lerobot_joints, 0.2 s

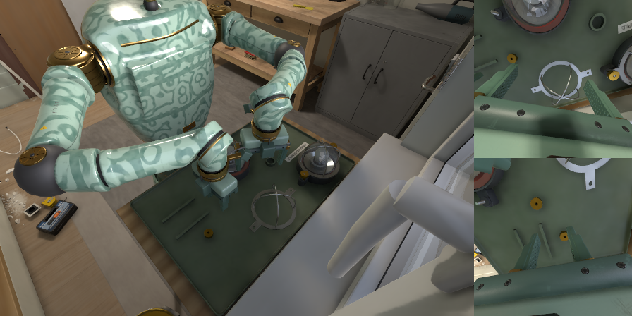R joints 93 37 -88 101 121 -110 11, 490 -157 112, 0 0 -100, 100 -2 0, 45. L joints 94 6 -80 75 129 -124 -102, 505 -9 150, -6 1 -100, 56 83 -3, 110. Torso joints 305. Base. Camera 758 -354 649, -47 47 -75, 71 70 0
{"right_j1.pos": 93.4, "right_j2.pos": 36.7, "right_j3.pos": -87.7, "right_j4.pos": 101.3, "right_j5.pos": 121.3, "right_j6.pos": -109.7, "right_j7.pos": 10.9, "right_grip.pos": 41, "left_j1.pos": 93.6, "left_j2.pos": 5.7, "left_j3.pos": -80.2, "left_j4.pos": 75.0, "left_j5.pos": 129.3, "left_j6.pos": -123.9, "left_j7.pos": -101.8, "left_grip.pos": 100, "t1.pos": 305.4, "forward.pos": 0.0, "left.pos": 0.0, "turn_left.pos": 0.0}

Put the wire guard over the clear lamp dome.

{"right_j1.pos": 93.4, "right_j2.pos": 36.7, "right_j3.pos": -87.6, "right_j4.pos": 101.3, "right_j5.pos": 121.4, "right_j6.pos": -109.7, "right_j7.pos": 10.9, "right_grip.pos": 41, "left_j1.pos": 94.6, "left_j2.pos": -0.2, "left_j3.pos": -81.0, "left_j4.pos": 58.2, "left_j5.pos": 122.9, "left_j6.pos": -118.5, "left_j7.pos": -93.2, "left_grip.pos": 100, "t1.pos": 305.4, "forward.pos": -0.1, "left.pos": 0.2, "turn_left.pos": 0.0}
